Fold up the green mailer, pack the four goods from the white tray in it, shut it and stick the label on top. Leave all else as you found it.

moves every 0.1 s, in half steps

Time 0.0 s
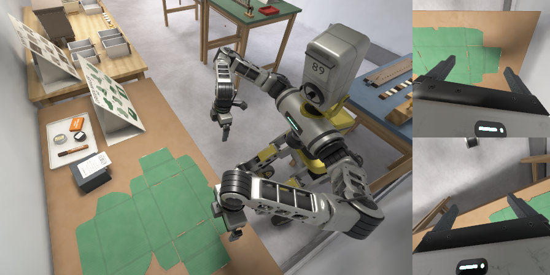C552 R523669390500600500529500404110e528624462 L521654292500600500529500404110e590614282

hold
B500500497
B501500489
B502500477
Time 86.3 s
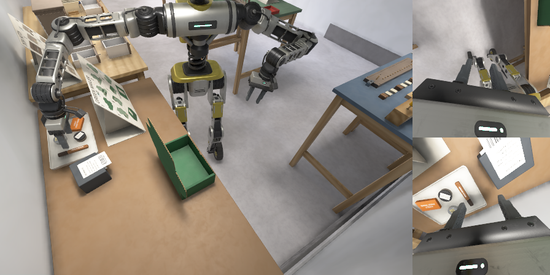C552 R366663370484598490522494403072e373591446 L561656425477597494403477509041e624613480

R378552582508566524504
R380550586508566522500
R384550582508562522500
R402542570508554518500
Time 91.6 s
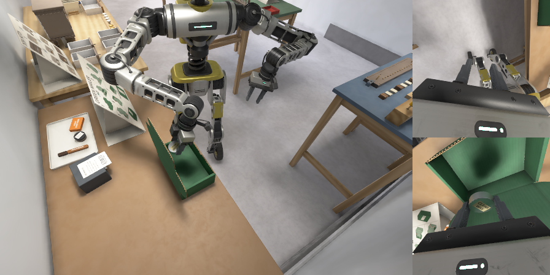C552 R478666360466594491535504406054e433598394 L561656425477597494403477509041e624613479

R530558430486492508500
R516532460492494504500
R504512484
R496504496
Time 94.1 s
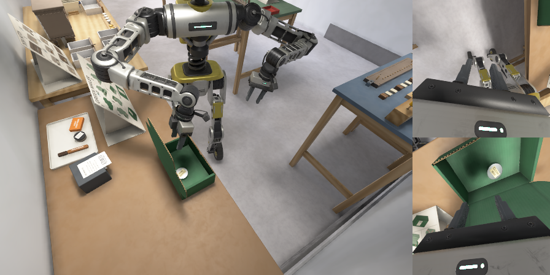C552 R476659370476595483538493408060e424596396 L561656425477597495403477509041e624613480

R464410614502502478500
R462410616502502478500
R456412612502500476495
R426438570502500478500
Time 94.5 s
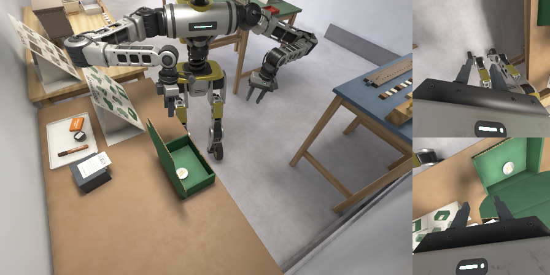C552 R468640393493598482537486408055e402589406 L561656425476597495403477509041e624613480

R392474516504500480497e372492616
R374504472504500482500
R372520446502500484497
R372530436502500488500
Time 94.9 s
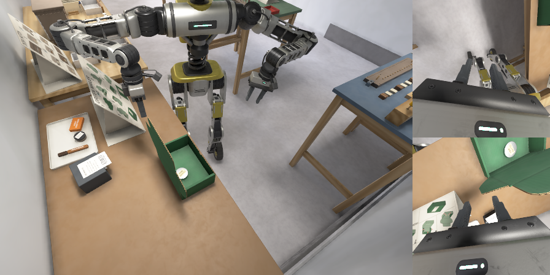C552 R441642386506599484534483408049e379589432 L561656425476597494403477509041e624613480

R372530432502500488497
R372530432502498488500
R372530432500498488500
R372530432500500488500
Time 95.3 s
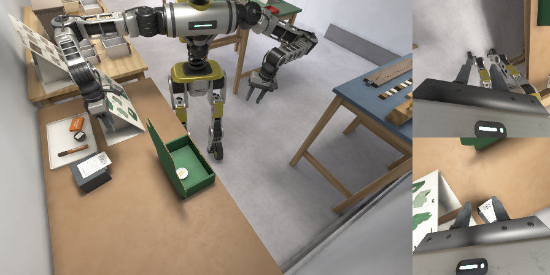C552 R413649372515598485533481408046e374590445 L561656425477597494403477509041e624613480

R372530432500500488495
R374534438500498488500
R376538448502498490500
R378552480502496508500
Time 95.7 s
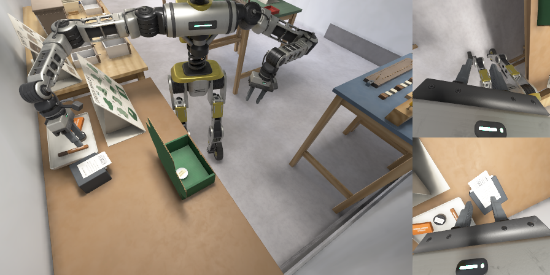C552 R385656361523596486532479407041e375592441 L561656425477597494403477509041e624613480

R378570522500494534500
R380582554500494550500
R386584568502494552497
R404574562502494546500
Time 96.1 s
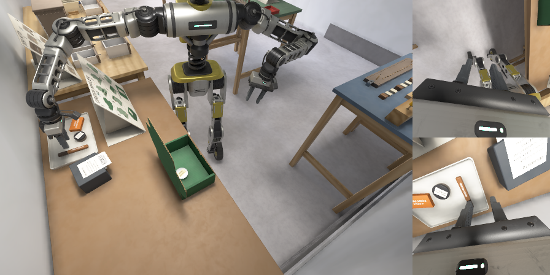C552 R362671371494599488540491409039e374592445 L561656425477597494403477509041e624613480

R422560550502494536500
R452536530502496522500
R482514514
R498502502500500502500
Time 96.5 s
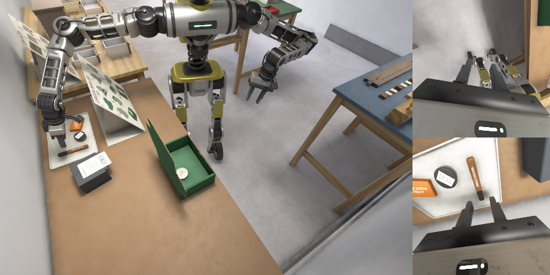C552 R351680378477597489543500410038e373592447 L561656425477597494403477509041e624613480

hold
hold
hold
R500532502500502500500
R498564506
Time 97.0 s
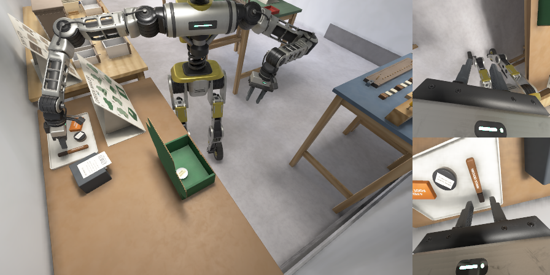C552 R351685379477597489543500410038e373593446 L561656425477597494403477509041e624613480

R498574504500502500500
R500564502
R500550502
R500534500
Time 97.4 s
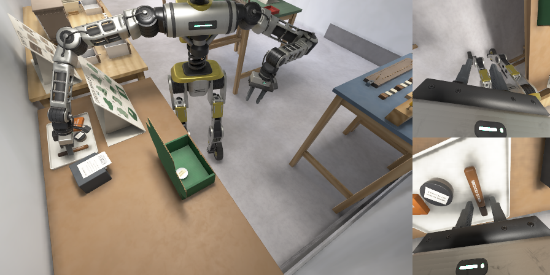C552 R351697379477597489542500409038e376598440 L561656425477597494403477509041e624613480

R500518500
hold
hold
R500500500500500500462
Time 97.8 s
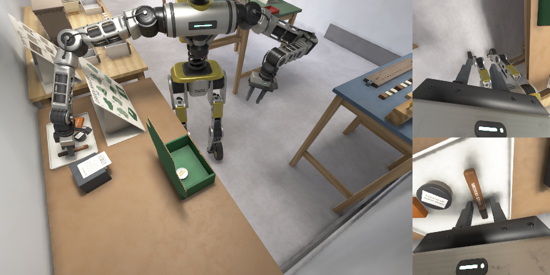C552 R351699379477597489542500409038e376599439 L561656425477597494403477509041e624613480

hold
hold
hold
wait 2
R508440496500500498500
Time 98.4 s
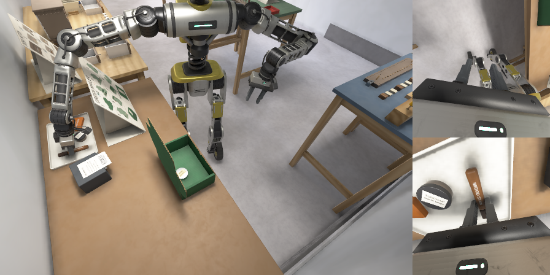C552 R351699379477597489542500409018e376599439 L561656425477597494403477509041e624613480

R522382488504500494500
R554370476512500480500
R590392460520498466500
R610404450526498458500
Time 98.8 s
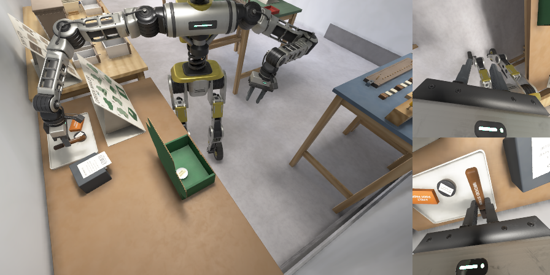C552 R359677375486599494542500409018e374593443 L561656426477597494403477509041e624613480

R618408454526498458500
R626414470520496466500
R630426490512496478500
R626446516502496494500
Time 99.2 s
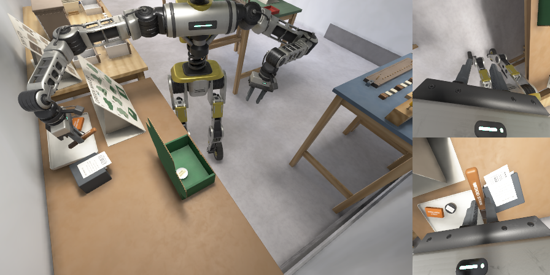C552 R384658367513599509545503411018e379594433 L561656425477597495403477509041e624613480

R618464538494498508500
R618472550490498514500
R626474552488496516500e496488504
R632474554488496516500
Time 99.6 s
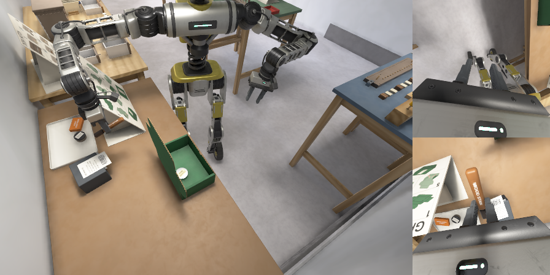C552 R414650376504600504547501412018e377592437 L561656425477597494403477509041e624612480

R632472556490496516500
R630472556490496516500
R630472554488496516500e552498418
R632474552488496516500
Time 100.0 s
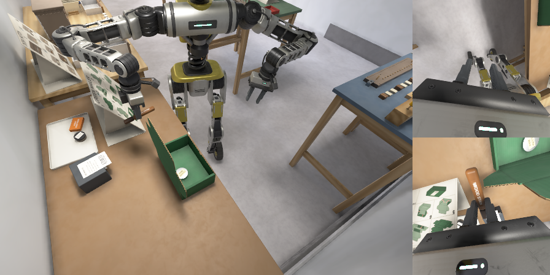C552 R443644388492600495549500413018e384592425 L561656425477597495403477509041e624613480

R630476548488498518500
R622498512490498516500
R610528462494498510500
R590554420498500504500
